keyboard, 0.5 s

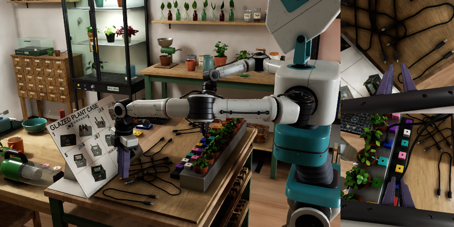R 139 627 1528, -16 89 -44, -94 0 35, 11. L -195 655 1198, -9 100 2, 56 7 -83, 22. Base. Camera 721, -1 33 94, 100 3 0

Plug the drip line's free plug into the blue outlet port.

R> a1 f7 s1 x11 L> f1
